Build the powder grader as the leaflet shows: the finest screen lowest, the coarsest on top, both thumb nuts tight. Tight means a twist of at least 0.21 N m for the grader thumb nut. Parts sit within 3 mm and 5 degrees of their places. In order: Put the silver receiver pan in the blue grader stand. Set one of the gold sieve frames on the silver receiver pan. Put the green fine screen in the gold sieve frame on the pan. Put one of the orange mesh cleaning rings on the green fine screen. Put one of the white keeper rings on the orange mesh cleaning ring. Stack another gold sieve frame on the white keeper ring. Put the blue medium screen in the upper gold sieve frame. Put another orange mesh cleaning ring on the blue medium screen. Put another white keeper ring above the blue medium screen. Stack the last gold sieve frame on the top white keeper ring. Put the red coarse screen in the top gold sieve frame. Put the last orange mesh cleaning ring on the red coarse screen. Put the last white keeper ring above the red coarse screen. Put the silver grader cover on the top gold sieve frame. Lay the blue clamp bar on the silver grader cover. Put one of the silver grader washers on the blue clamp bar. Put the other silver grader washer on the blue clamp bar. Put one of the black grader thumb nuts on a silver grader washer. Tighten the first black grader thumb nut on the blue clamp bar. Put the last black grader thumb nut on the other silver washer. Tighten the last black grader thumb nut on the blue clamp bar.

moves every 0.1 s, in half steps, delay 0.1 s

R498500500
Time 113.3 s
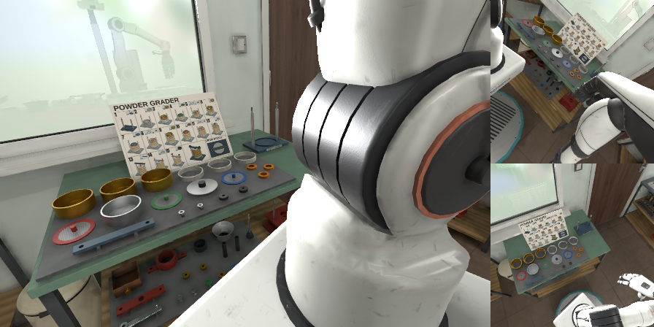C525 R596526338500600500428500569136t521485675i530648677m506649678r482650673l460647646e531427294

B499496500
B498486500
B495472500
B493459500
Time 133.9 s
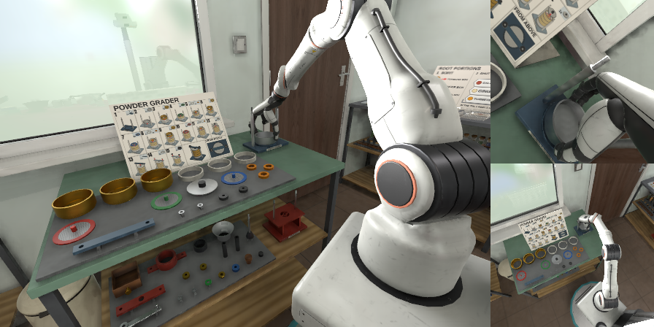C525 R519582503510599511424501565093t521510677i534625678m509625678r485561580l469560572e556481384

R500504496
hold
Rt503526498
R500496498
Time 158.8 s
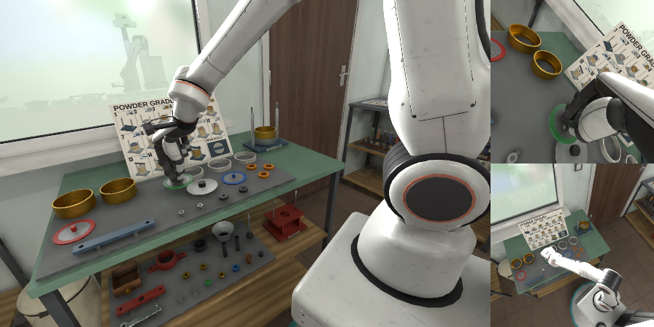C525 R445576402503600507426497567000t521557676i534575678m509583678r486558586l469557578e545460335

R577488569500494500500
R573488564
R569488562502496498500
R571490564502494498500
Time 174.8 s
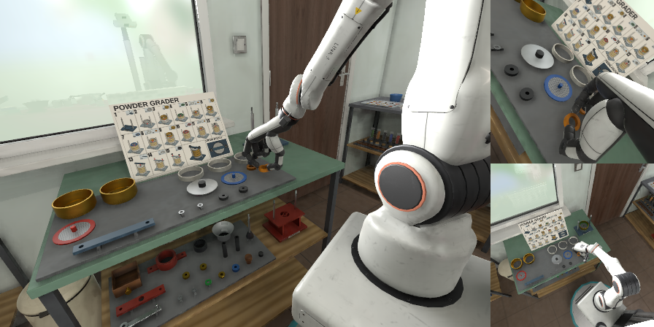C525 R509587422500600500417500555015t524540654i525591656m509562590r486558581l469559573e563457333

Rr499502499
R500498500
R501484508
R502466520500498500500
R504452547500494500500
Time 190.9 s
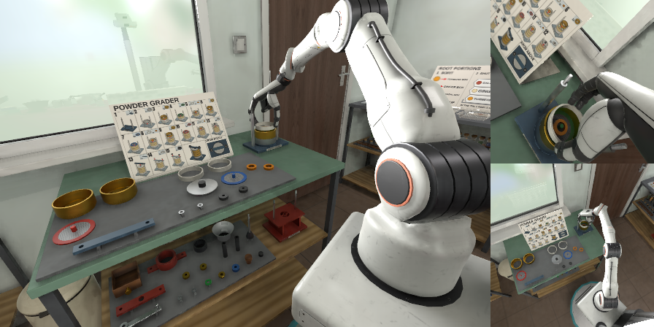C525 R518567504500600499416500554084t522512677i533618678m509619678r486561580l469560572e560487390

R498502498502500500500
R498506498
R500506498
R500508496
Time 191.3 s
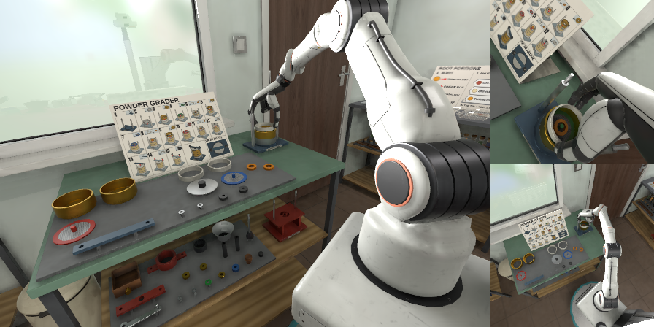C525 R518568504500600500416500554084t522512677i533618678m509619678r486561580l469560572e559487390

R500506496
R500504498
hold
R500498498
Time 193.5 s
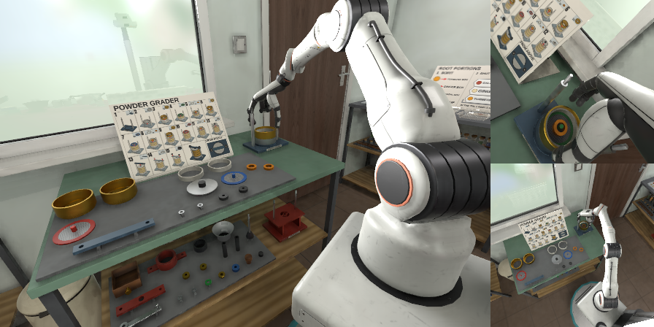C525 R518566504500600500416500554110t521501677i534633678m509632678r486558593l469556582e559487390

R483416485
R457436462l500500501
R433466442
R421492433500498498500
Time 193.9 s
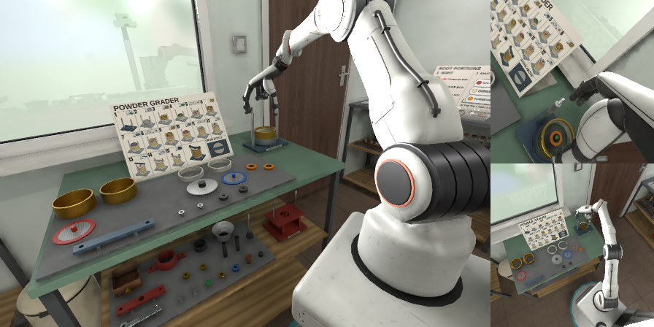C525 R512551498499600500416499554114t521499677i534634678m509634678r486558594l470556584e558482385

R419510431
R418512429
R418510429
R418510429500498502500
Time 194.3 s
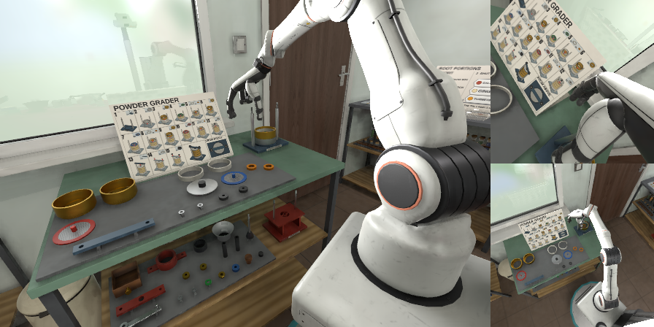C525 R494553484500600500416500553114t521499677i534634678m509634678r486558594l469556584e553474374

R419514431
R419512431500498500500
R419512431
R419512431
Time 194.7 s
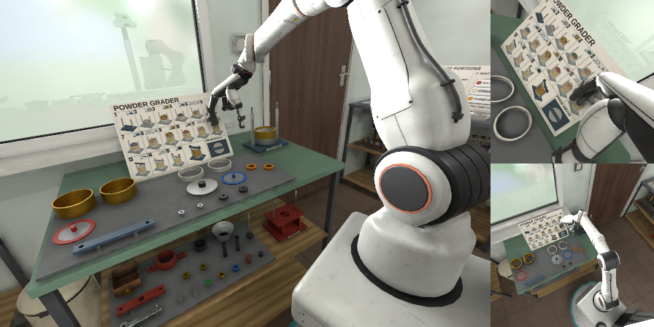C525 R476556469501600500415500553114t521499677i534634678m509634678r486558594l469556584e548470366

R419512431500498502500
R419512431
R419512431
R420512429500498500500
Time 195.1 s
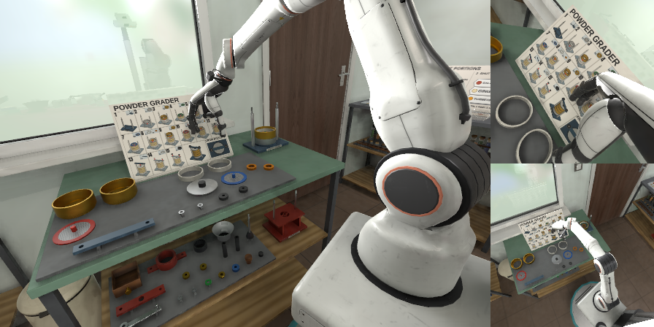C525 R457560454500600500415500552114t521499677i534634678m509634678r486558594l469556584e543468360

R419512431
R419512431500498502500
R421512431
R419512431
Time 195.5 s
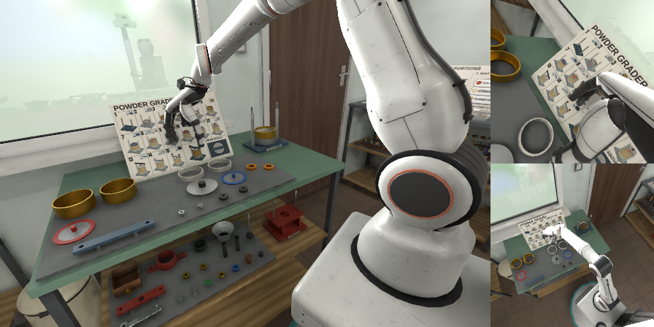C525 R439563440501600500414501551114t521499677i534634678m509634678r486558594l469556584e537468356

R419512431500498502500
R419514431
R421514431502498502500
R419512431
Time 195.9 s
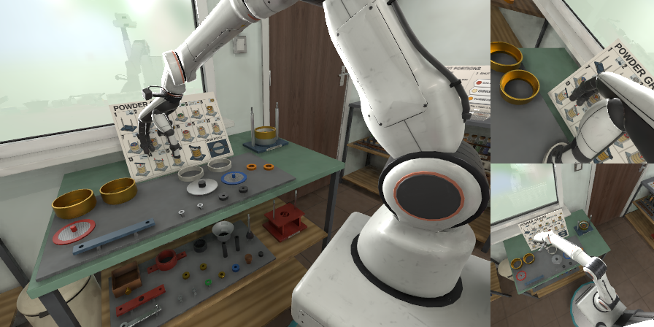C525 R421566425501600500414501551114t521499677i534634678m509634678r486558594l469556584e530470353

R421512431500498502500
R421512431
R425516436
R431522440
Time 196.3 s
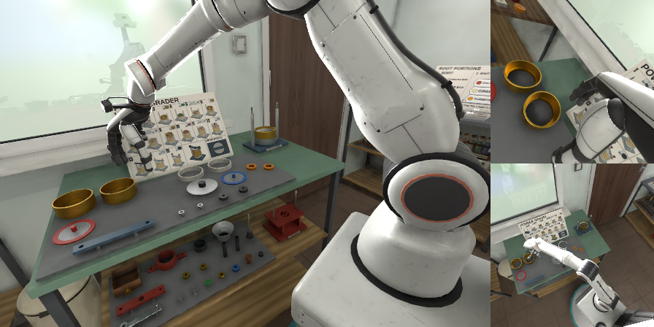C525 R403570410501600500413501550114t521499677i534634678m509634678r486558594l469556584e521474350

R446528451500498502500
R470528471
R489522489
hold
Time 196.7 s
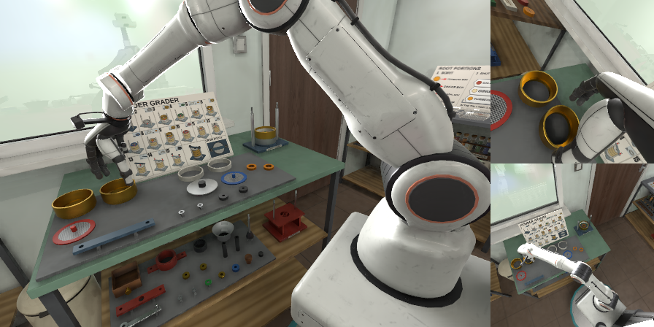C525 R393576401501600500413501549114t521499677i534634678m509634678r486558594l469556584e512479348

hold
hold
hold
hold
R504498502
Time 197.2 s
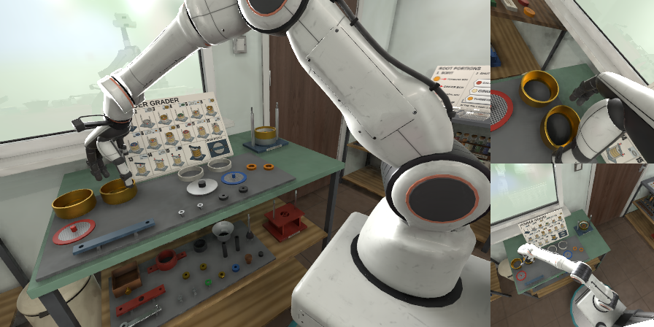C525 R393577401500600500413500549114t521499677i534634678m509634678r486558594l469556584e512480348

R504498504
hold
hold
hold
R504510498
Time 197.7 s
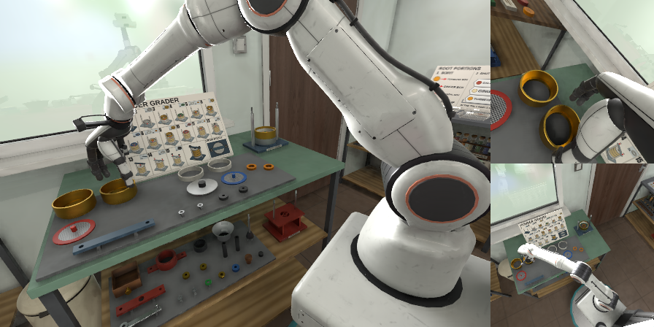C525 R393577402500600500413500549114t521499677i534634678m509634678r486558594l469556584e512480349

R504524498
R504532498
R504528498
R504516498
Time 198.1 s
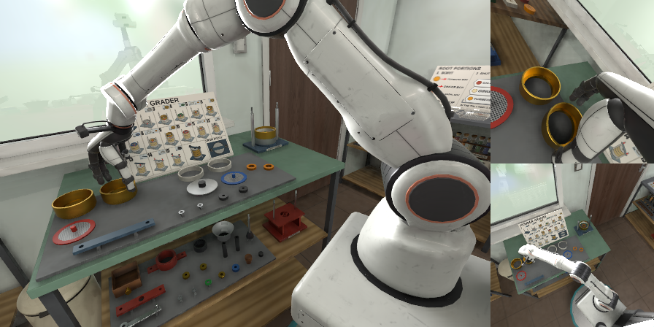C525 R393581402500600500413500549114t521499677i534634678m509634678r486558594l469556584e511481349

hold
hold
Rt500502500i500499500m500498500
R502498500t500508500i500493500m500492500
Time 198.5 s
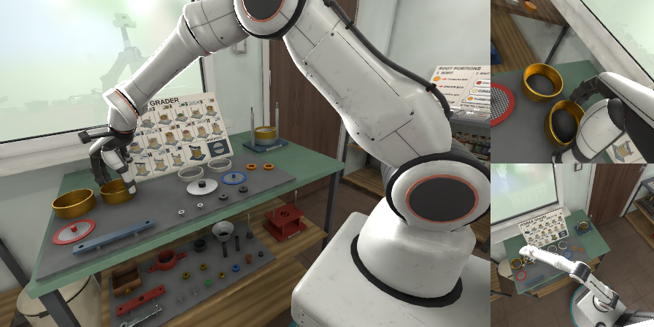C525 R393583401500600500413500549113t521499677i534634678m509634678r486558594l469556584e511481349

Rt500511500i500490500m500488500
Rt500511500i500490500m500489500
Rt500504500i500497500m500500499
Rt500504500i499500500m500498499
Rt500514500i499496500m500493499r500500496l501500497
Rt501523499i499490500m500488499
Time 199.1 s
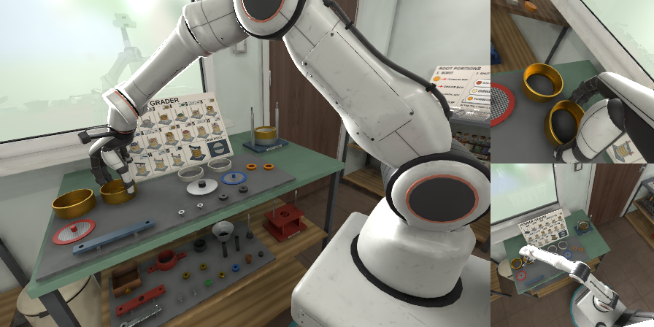C525 R393584401500600500413500549096t521507677i534625678m509625678r486558594l469556584e511481349

R502494500t501525499i500488500m500487499r500500496l501501496
R502480500t501526499i500487500m500485499r500500496l501501496
R502464500r500500496
R502458500t501526498m500485498r500501496l500501497
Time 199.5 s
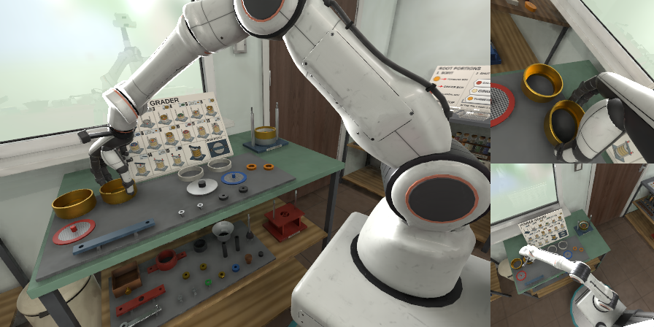C525 R393582401500600500413500549093t521509677i534624678m509624678r486557589l470557580e511481349

R502464500r500501496l500501497
R502476500
Rr499501496l500501497
hold
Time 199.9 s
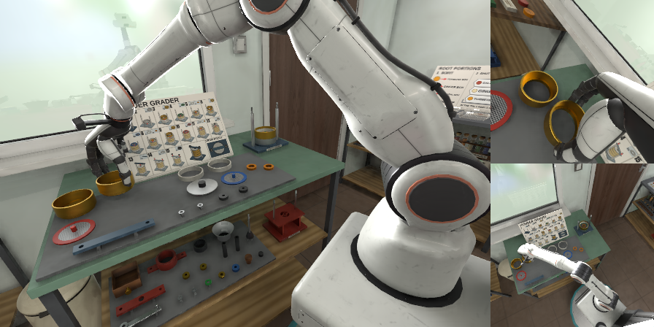C525 R393575401500600500413500549093t522509677i534624678m509624678r486558584l470558576e513479348

hold
R513488507r500502498l500501498
R531478515
R558476529
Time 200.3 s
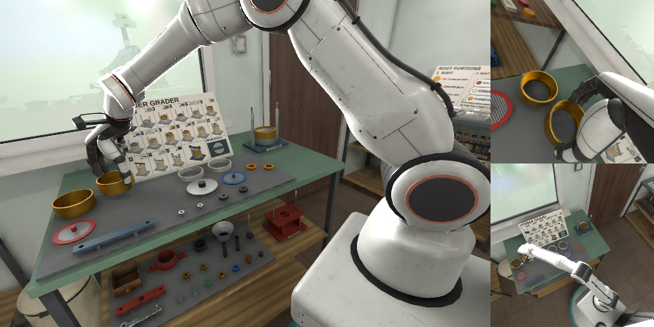C525 R394575402500600500413500549093t522509677i534624678m509624678r486559581l469559573e513479348

R577480538
R590482548500502500500
R596482548
R596484548
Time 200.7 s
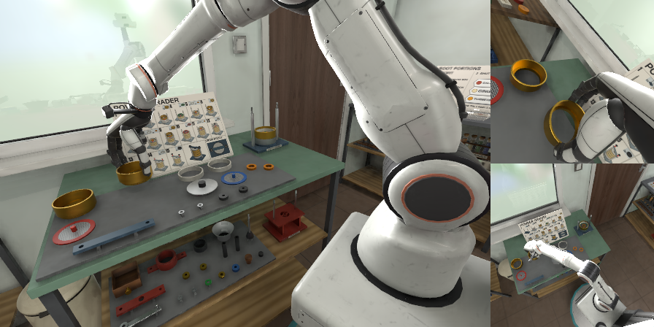C525 R409571410499600501413499550093t522509677i534624678m509624678r486560580l469560572e524472348

R596484550
R596482550500502498500
R598482550
R596484548
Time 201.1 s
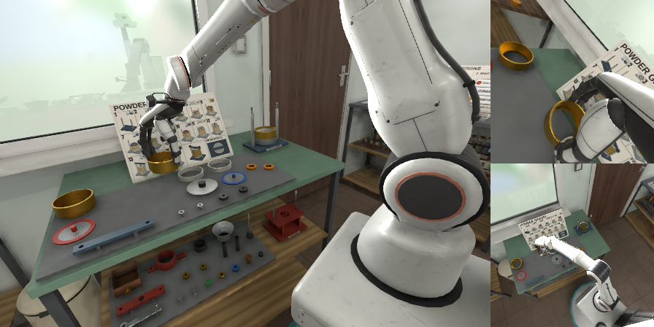C525 R430568420499600501414499550093t522509677i534624678m509624678r486560580l469560572e536466348

R596484548498502496500
R598482550
R598482550
R598484548
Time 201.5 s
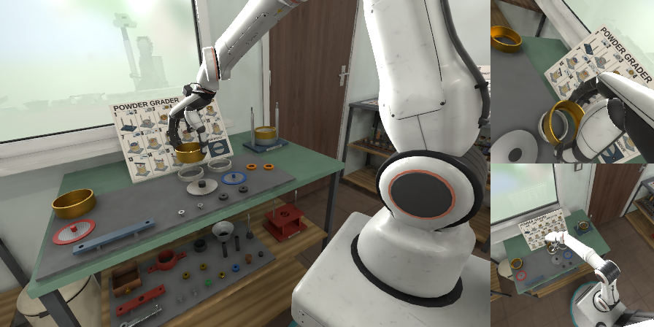C525 R450565431500600501414499551093t522509677i534624678m509624678r486560580l469560572e545462347

R594484548500502498500
R594486548
R596484548
R596484548
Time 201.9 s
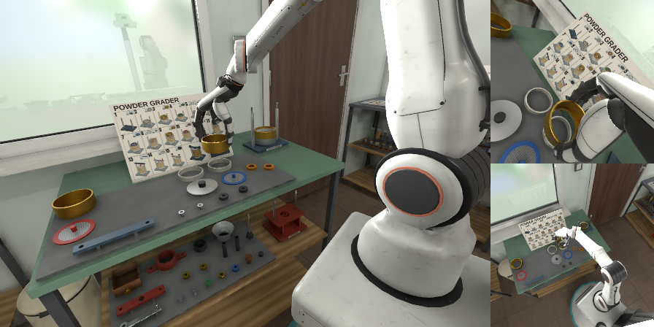C525 R471562441499600501414499552093t522509677i534624678m509624678r486560580l469560572e552461346

R596482548
R594482548500502498500
R596484548
R597486546
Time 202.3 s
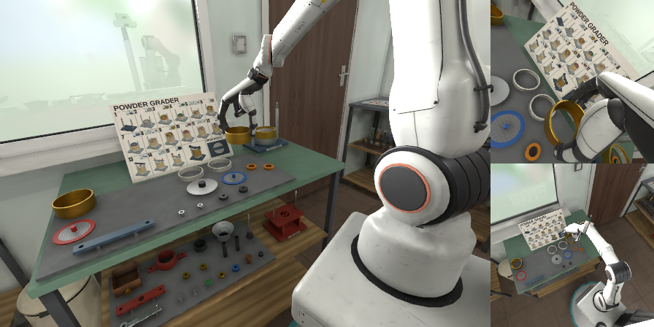C525 R492558452499600501415499552093t522509677i534624678m509624678r486560580l469560572e557460348

R596484548
R594484550498502498500
R592488554
R583492563500502498500
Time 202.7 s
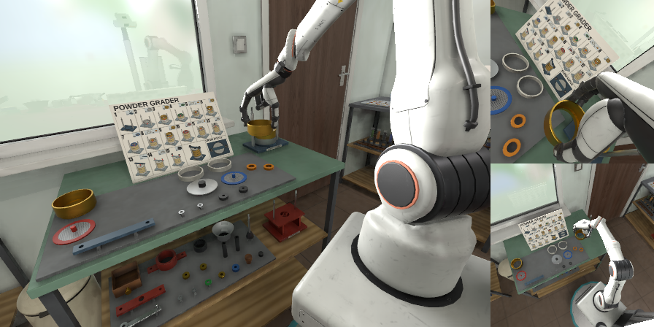C525 R513555462500600501415499553093t522509677i534624678m509624678r486560580l469560572e561461352

R568498574
R545506582
R521512584
R495518582
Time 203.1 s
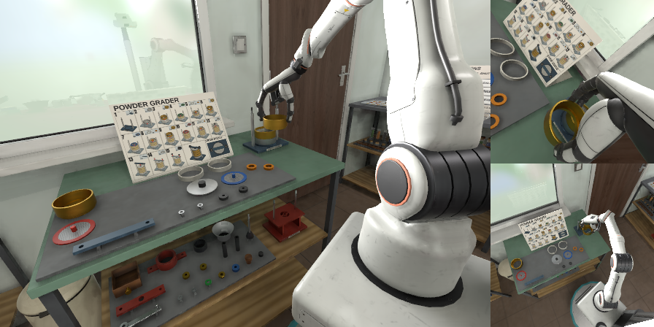C525 R528555478500600501415499553093t522509677i534624678m509624678r486560580l469560572e564467365

R476522578502502498500
R462524573
R457522565
R466516549
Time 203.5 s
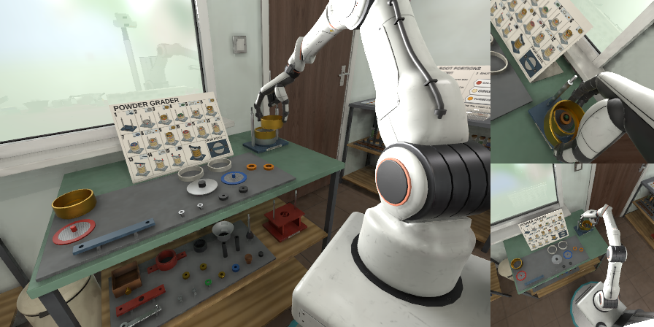C525 R525560496501600499416501554093t522509677i534624678m509624678r486560580l469560572e562479382

R475510532
R485502515
hold
hold
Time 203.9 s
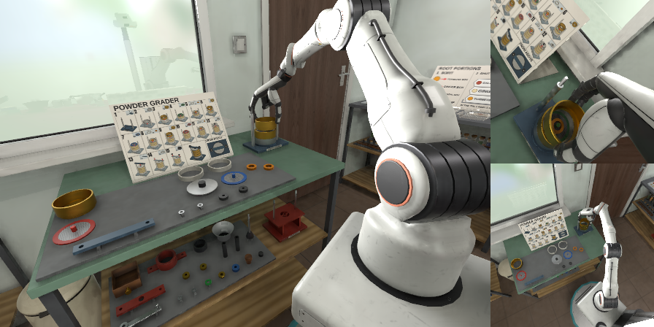C525 R519563504501600500416501554093t522509677i534624678m509624678r486560580l469560572e560486389

hold
R500496498502500500500
hold
R500498496
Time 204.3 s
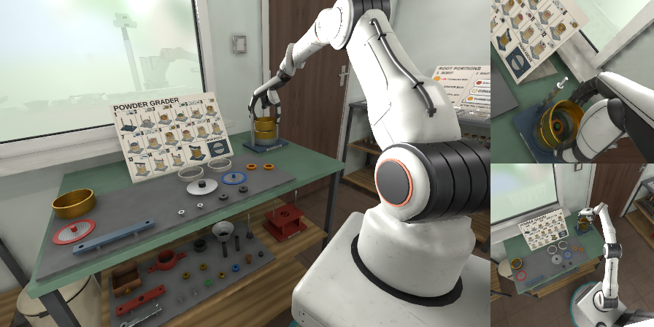C525 R519563504501600501416500554093t522509677i534624678m509624678r486560580l469560572e560486389

R498502496t502527498i498487499r499501499
R498506496
R498508496
R500508496
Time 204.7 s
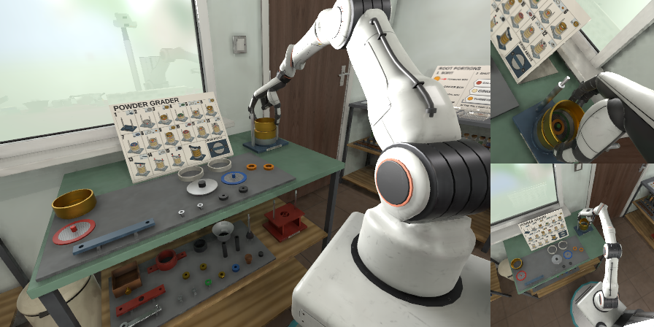C525 R519565504501600501416500554093t522509677i533624678m509623678r485561579l469560572e560485389

R502508496
R502504498
R502500498
hold
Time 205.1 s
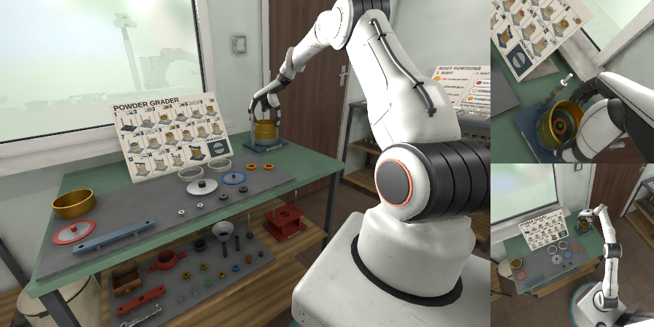C525 R519566504501600501416500554093t522509677i533624678m509623678r485561579l469560572e560486389

hold
Rt500520499i499491500m500489499
Rt500507500i500497500m500496500
R500498498t500499500i500501500m500501500
Rt500499500i500501500m500501500
Rt500499500i500502500m500502500
Rt500498500i500502500m500502500
Rt500495500i500505500m500506500r500499502l500499502
Rt499495500i500505500
Rt499497500i500503500r500497508l501497507
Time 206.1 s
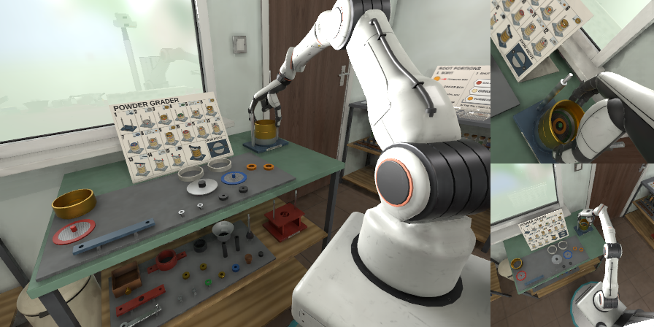C525 R519567504501600501416500554102t522505677i534628678m509628678r485561580l469560572e560486389

Rr500498505l502496506
Rr501496506l501498507
Rr501498505l500501504
R500496498l500501504
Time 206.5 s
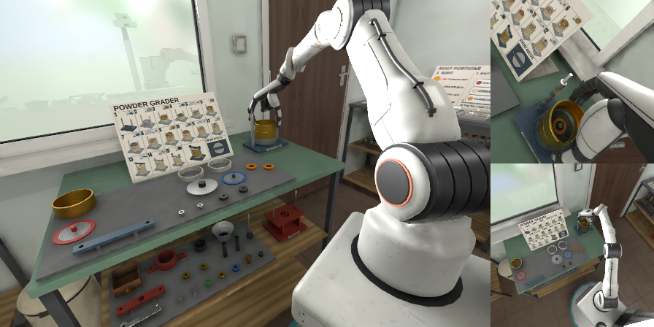C525 R519567504501600501416500554108t522501677i534631678m509631678r486557587l469555580e560486389

R500486498r500500503
R502472496t500503500i500496500m500497500r499501503l501499502
R505462488t500509500i500491500m500492500
R512460479t500512500i500487500m500488500
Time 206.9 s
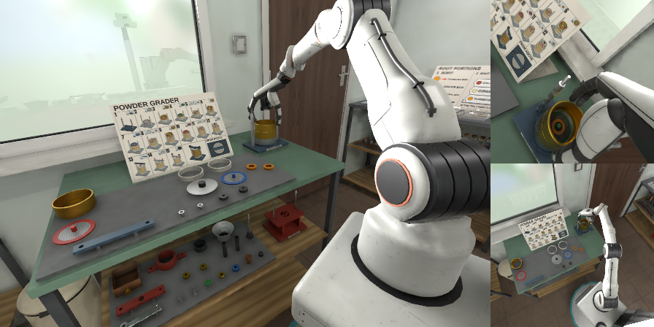C525 R519564504501600502416500554107t522502677i534630678m509631678r486556592l469556584e560485388

R525470460t500512500i500487500m500488500
R537480441t500511500i500487500m500488500
R538488427t500510500i500488500m500488500
R533492420t500510500i500488500m500488500
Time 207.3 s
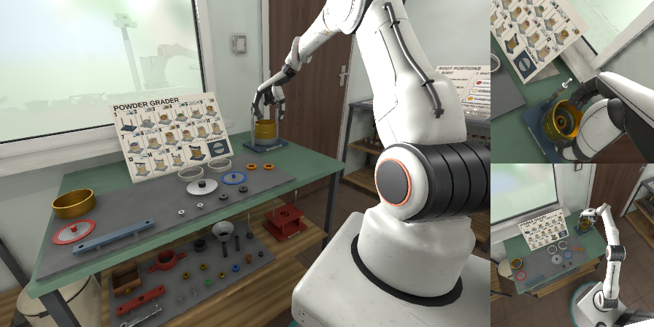C525 R524558496501600502416500554076t522517677i534613678m509616678r486557594l470556584e562477380

R515500417498498500500t500509500i500488500m500488500
R493506417t500509500i500489500m500488500
R472514423498498500500t500510500i500490500m500488500
R456520426t500510500i500495500m500495500
